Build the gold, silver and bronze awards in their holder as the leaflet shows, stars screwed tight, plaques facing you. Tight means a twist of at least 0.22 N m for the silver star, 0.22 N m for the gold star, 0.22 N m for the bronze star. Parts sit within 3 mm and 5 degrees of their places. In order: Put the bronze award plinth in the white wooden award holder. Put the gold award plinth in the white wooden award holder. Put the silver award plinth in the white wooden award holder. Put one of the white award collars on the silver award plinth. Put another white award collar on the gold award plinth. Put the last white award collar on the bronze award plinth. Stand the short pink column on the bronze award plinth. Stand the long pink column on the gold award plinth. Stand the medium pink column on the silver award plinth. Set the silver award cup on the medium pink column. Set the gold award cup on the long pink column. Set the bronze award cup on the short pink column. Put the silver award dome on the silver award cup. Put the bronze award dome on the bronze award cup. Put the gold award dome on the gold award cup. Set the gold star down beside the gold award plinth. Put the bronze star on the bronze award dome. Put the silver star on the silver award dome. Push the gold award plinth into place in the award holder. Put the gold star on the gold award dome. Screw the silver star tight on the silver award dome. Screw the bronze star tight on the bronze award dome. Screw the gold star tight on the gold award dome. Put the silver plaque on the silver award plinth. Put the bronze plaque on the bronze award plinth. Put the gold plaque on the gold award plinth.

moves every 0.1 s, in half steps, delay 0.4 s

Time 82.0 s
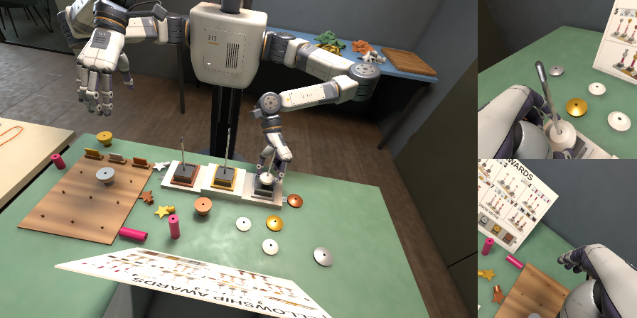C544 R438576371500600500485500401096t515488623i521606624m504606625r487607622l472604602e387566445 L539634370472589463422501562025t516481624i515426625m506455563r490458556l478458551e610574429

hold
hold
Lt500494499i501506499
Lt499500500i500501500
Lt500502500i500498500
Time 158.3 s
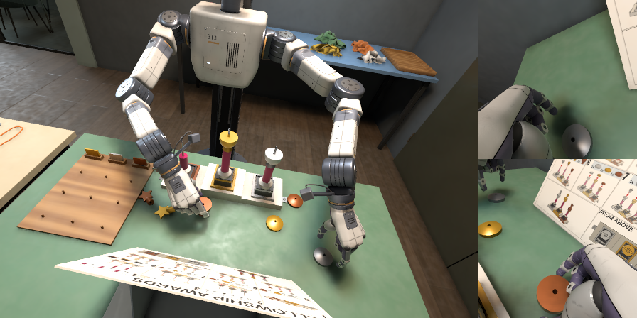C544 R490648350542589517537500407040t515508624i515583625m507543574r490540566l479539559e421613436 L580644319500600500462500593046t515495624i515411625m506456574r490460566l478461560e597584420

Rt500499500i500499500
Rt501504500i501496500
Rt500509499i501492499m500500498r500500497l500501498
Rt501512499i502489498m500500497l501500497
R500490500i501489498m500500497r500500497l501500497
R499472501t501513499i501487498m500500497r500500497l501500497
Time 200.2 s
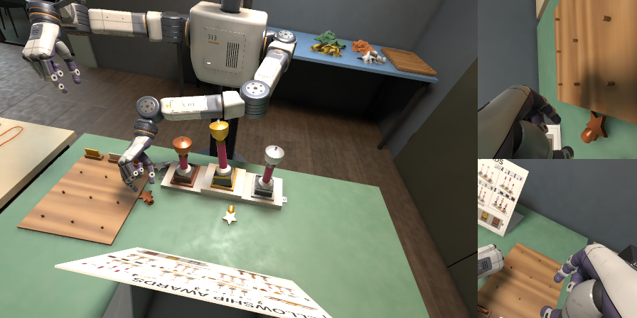C544 R398582392526597496486500401022t515521624i515573626m506544574r490540566l479539560e360572487 L445642360543574449576500565021t515478624i515428625m506456574r490460566l478461560e524593415

L500512500e497512503
L500526500500500497500e495530510
L499544501e494538514
L499548501
L500544500t500496499i500504499m500500499r500500499l501500499
L500532500501502499500t500498500i500503500m499500500l501500500
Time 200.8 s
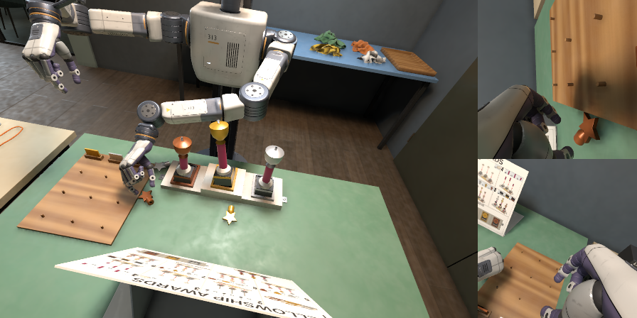C544 R398582392526597496486500401022t515521624i515573626m506544574r490540566l479539560e360572487 L445646360543574449576500565021t515478624i515428625m506456574r490460566l478461560e524595416

L501518501t500497500i500503500m500500499l500500499
Lt501494499i501506499m500500498r500499498l500500498
Lt500500501i500501500m500500501r500500501l500499500
Lt500496499i500505499m500500499r500500499l500500499
Lt500495499i500505499m500500497r500500497l500500497
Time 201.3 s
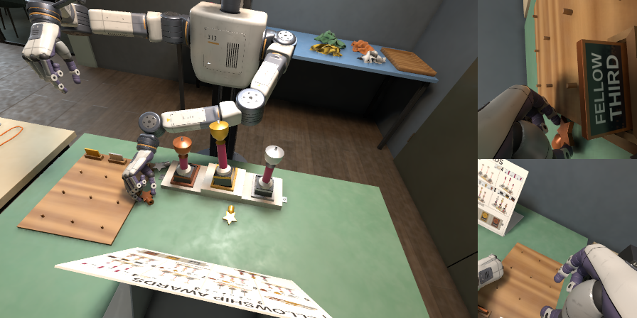C544 R398582392526597496486500401022t515521624i515573626m506544574r490540566l479539560e360572487 L445655360544574449577499564018t515476624i515430625m506456574r490460566l479461560e522602418

L499498499t500495499r500500497l501500497
L499482499t500499500i500502500m500500497r500500497
L499460501500498503500t500498500m500500497r500500497l500499498
L494432508502492514500i500503500r500499498
L490414512508486526500t500497500
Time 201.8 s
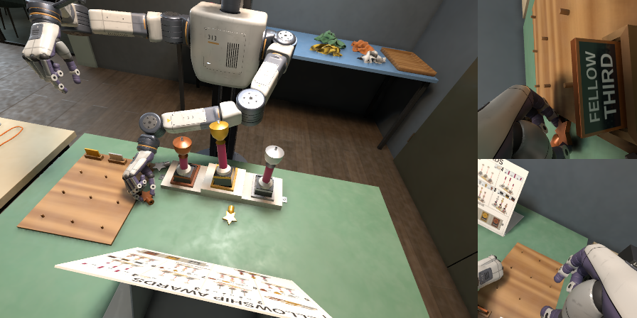C544 R398582392526597496486500401022t515521624i515573626m506544574r490540566l479539560e360572487 L445655360544574449577499564011t515472623i515435624m506456571r490460563l479461557e522602418

L485406517510482534500t500496499i500504499r500499499e516466485
L485404519512482536500t500495499i500505499m500499499l500500499e515456483
L485406519512482536500t500494499i501506499m500499498r499499498l500499498e516442482
L487404518512482536500t500493498i501507498m500500497r499499498e513432482
L485406519512480536500t501492498i502508498m500500497r500499498l500499498e513424485
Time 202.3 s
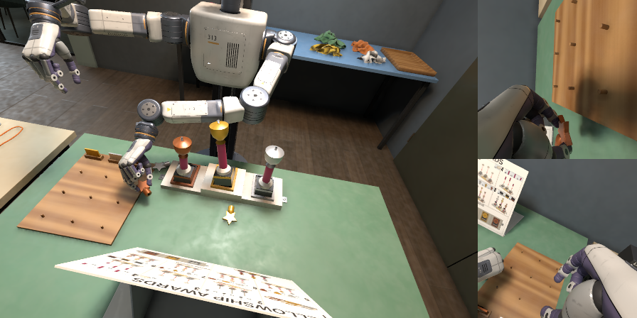C544 R398582392526597496486500401022t515521624i515573626m506544574r490540566l479539560e360572487 L443642362538580454573505568012t515472624i515435625m506456567r490459560l478460554e524599416

L487408521512480539500t501490498i502509498r500499498e515422486
L491414520512482539500t501492498i501507498r500499498e522426488
L497420520512482536500t500494499i500506499m500499499e526436492
L505430520512482536500t500498500i500503499m500499500e531458492
L514442520513482537500m500500502r500501501l501501501e536482491
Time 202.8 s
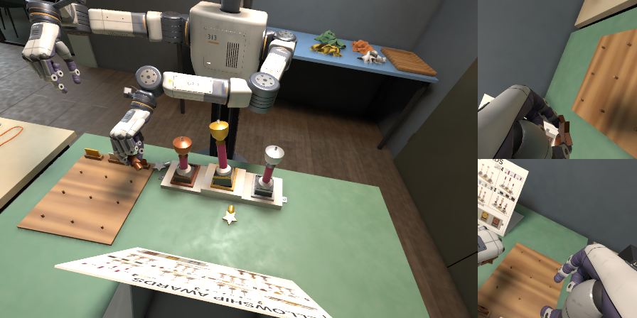C544 R398582392526597496486500401022t515521624i515573626m506544574r490540566l479539560e360572487 L439620368517593466557518580011t515472624i516436625m506456564r490458558l478459552e528585412

L521454519513482537500r500501502l501501502
L526460516513482537500t500496499m500501503r500501502
L535470517512480539500t500495499i500505499
L540476520510480537500
L546486520512482536500t501494499i501506499
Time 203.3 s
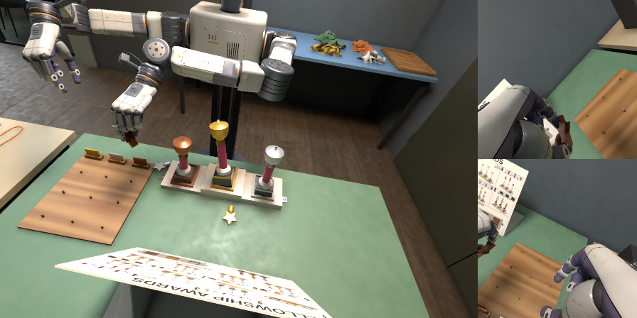C544 R398582393526597496486500401022t515521624i515573626m506544574r490540566l479539560e360572487 L439603373492597477538525589013t515473624i516435625m506455564r490458557l478459552e535572410

L549490520512482536500t501493498i501507498m500500499
L553496519513482537500t501492498i501509498m500499498r500499498l500499499
L556500519513482537500
L559504519513482537500t501494499i501506499m500499498l500499498
L560506520512482536500t500495499i501505499m500500499l500500499
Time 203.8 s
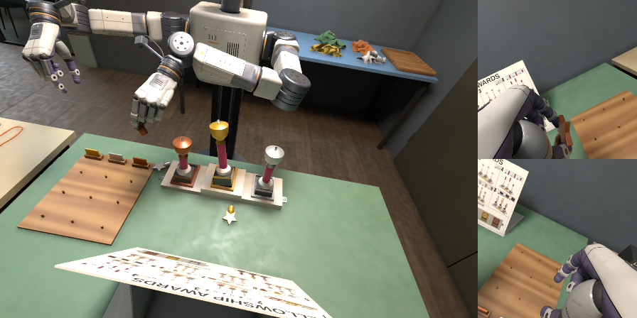C544 R398582392526597496486500401022t515521624i515573626m506544574r490540566l479539560e360572487 L447597378465592482515524596011t515472624i515435625m507456566r490458559l479459553e548578408

L560506520512482536500m500500501r500500501l500501501
L560506520512482536500t500496499i500504499
L560506520512480539500m500501502r500501502
L557506520510482537500t501495499i501505499l501500501
L549508517510484531500
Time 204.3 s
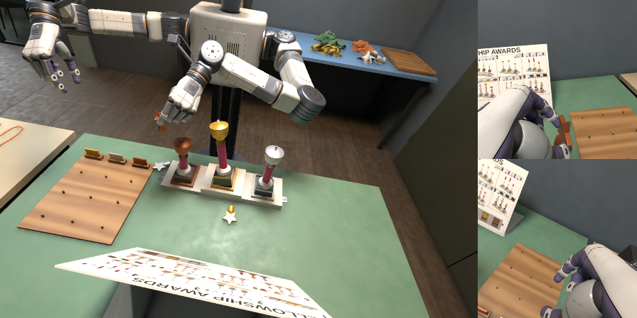C544 R398582392526597496486500401022t515521624i515573626m506544574r490540566l479539560e360572487 L460596382441579483493516599012t515472624i515435625m507455564r490457557l478458551e564590410

L538506514508488523500
L521504508
L508502503501498504500
hold
hold
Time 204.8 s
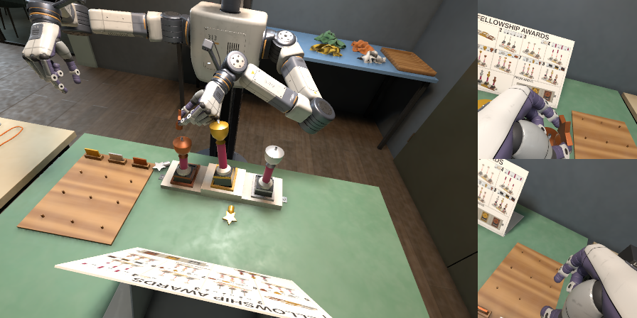C544 R398582392526597496486500401022t515521624i515573626m506544574r490540566l479539560e360572487 L473597387423560480476502597011t515472624i516435625m507456566r490458559l479459553e579602416

L498502483500500492500
L495504469502500484500
L495506460501500480500
L495506466500500483500e488474487
L498506480500500489500
L499508493
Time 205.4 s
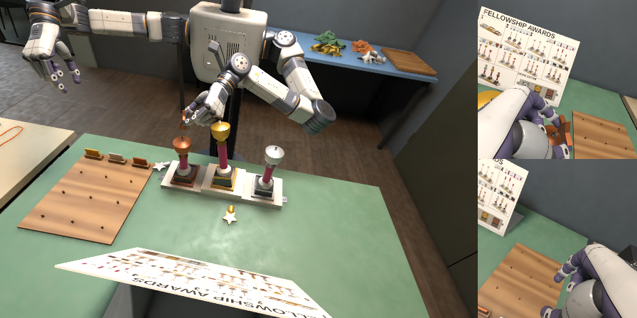C544 R398582392526597496486500401022t515521624i515573626m506544574r490540566l479539560e360572487 L474598387422559479474501597011t515472624i516435625m507456566r490458559l479459553e581604418

L501512499499500499500
L500512500
L500510500
L500510500
hold
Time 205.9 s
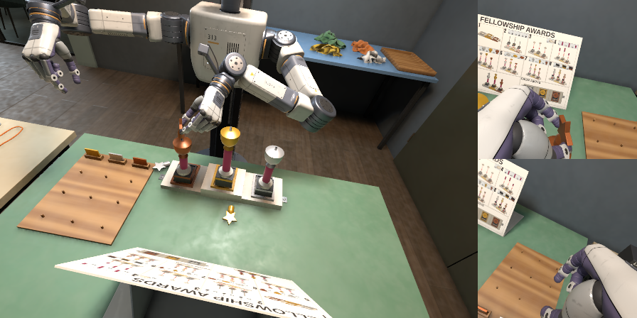C544 R398582392526597496486500401022t515521624i515573626m506544574r490540566l479539560e360572487 L474600380429568479475503597011t515472624i516435625m507456566r490458559l479459553e578600415

hold
hold
hold
R510512499501496499500 Lt500498500i500502500
R523528501501492499500 Lt500499500i500500501
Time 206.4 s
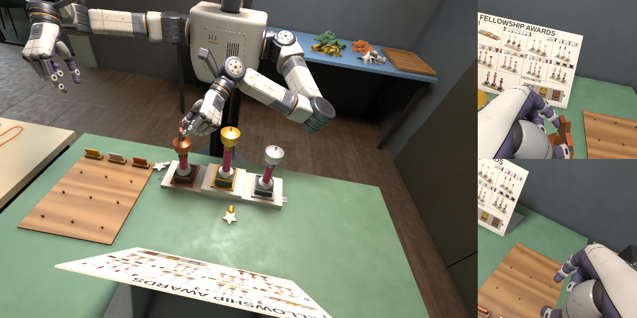C544 R398582392526597496486500401022t515521624i515573626m506544574r490540566l479539560e360572487 L474602380429568479475504597011t515472624i516435625m507456566r490458559l479459553e579602416

R541550500502484496500 Lt500502500i500498500
R552566500502478496500 Lt500504500i500496500
R562578499502472496500 Lt500506500i500494499m500500502r500500502l500500501
R568582499503470494500 L500500500t500505500i500494500m500499503r500502503
R571586499503470494500 L511488503i500497500m500500506r500502504l500501502
R572586501502472493500e506524483 L522468506t500501500m500500506
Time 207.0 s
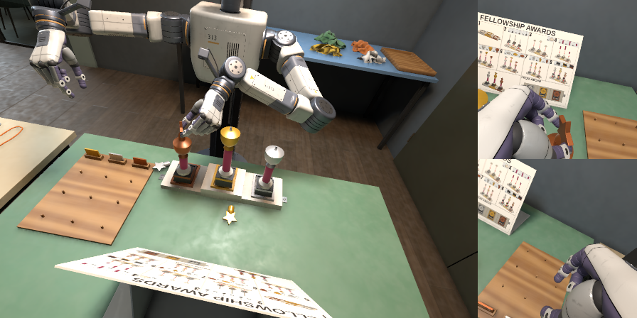C544 R402587393527596498491501400022t515521624i515573626m506544574r490540566l479539560e360574487 L474602380429568479475504597013t515473624i516434626m507456566r490458559l479459553e579602416

R572586501502472493500e509526478 L525436506r500500502l500500502
R571584499502472493500e512530472 L520410506r500500502l500500502
R571584499503470494500e515536466 L516392502501502499500m500500501r500500502
R571588499503470494500e518536464 L523386498502504496500r500500502l500500502
R571586499502470496500 L550398492502506490500
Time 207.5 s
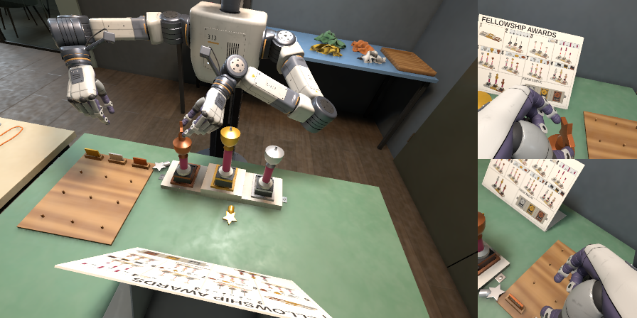C544 R419607393530595507515503401022t515521624i515573626m506544574r490540566l479539560e361580484 L476600380429568479474504597022t515479624i516428626m507456572r490460563l478460555e580600416

R571584499500472494500 L578422487502510484500
R568578499500474494500 L604456482502514479500l501501502
R562572499502476496500 L617486481503516477500e592480542
R542558498503482497500 L619508481503516477500
R523540501 L618514482503516477500
